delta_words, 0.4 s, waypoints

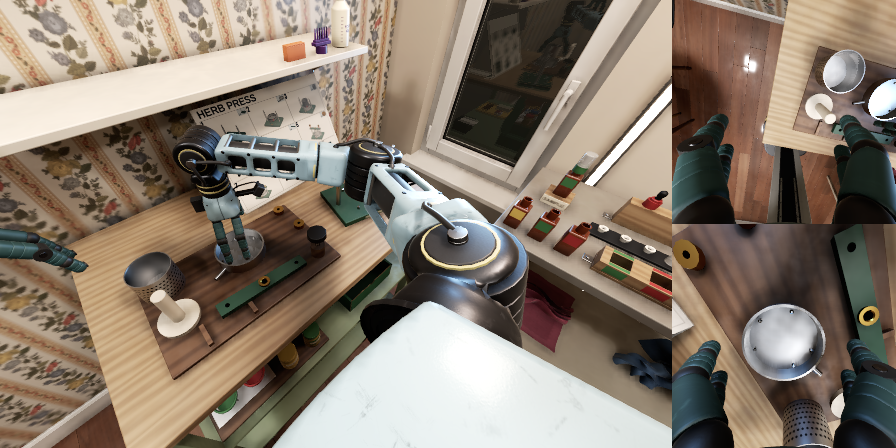R -237 465 406, 1 100 0, 33 0 -94, 112, tips 19 -72 127, 19 72 128, -19 72 128, -19 -72 128. L -414 305 164, 0 100 0, 56 0 83, 112, tips 19 66 131, 19 -66 131, -19 -66 131, -19 66 131. Base. Head -56 47. Camera 550, 0 73 69, 100 0 0

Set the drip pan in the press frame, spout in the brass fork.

R left 2 down 12 near 1 tipaway 0t500500500i500501499m500501499r500499499 L right 0 tipaway 0 B500500500
